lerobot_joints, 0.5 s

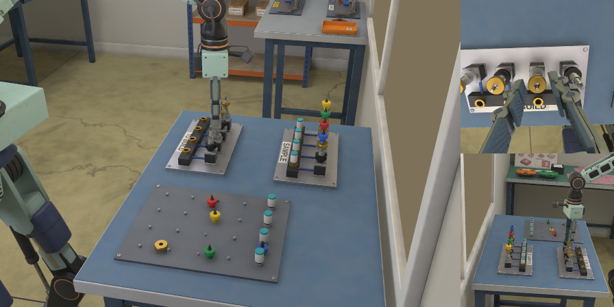R joints -67 51 -45 90 41 57 169, 467 333 97, 0 0 -100, 35 -94 0, 37. Torso joints 398. Base. Camera 863 -750 673, -27 82 -51, 95 31 0
{"j1.pos": -67.0, "j2.pos": 51.0, "j3.pos": -45.2, "j4.pos": 89.9, "j5.pos": 41.1, "j6.pos": 56.8, "j7.pos": 168.9, "grip.pos": 27, "t1.pos": 397.7, "forward.pos": 0.0, "left.pos": 0.0, "turn_left.pos": 0.0}

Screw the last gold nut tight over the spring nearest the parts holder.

{"j1.pos": -67.0, "j2.pos": 47.8, "j3.pos": -45.7, "j4.pos": 89.9, "j5.pos": 38.2, "j6.pos": 58.8, "j7.pos": 165.0, "grip.pos": 26, "t1.pos": 397.8, "forward.pos": -0.2, "left.pos": 0.0, "turn_left.pos": 0.0}
